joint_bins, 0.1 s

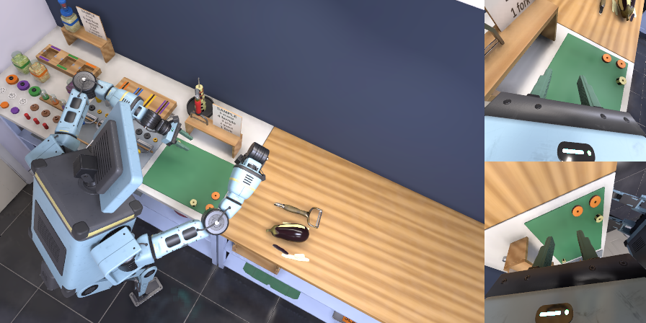R joints 114 21 -62 48 92 -115 -75, 611 -204 181, -26 26 -93, -94 -30 17, 44. L joints 134 44 -113 115 -109 29 34, 550 74 140, 47 -60 -64, -78 -62 1, 50. Torso joints 411. Base. Camera 100 -737 1612, 35 34 -87, 77 -64 5

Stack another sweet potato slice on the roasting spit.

128 128 128 128 128 128 128 102 124 116 129 124 120 128 137 115 128 128 128 128
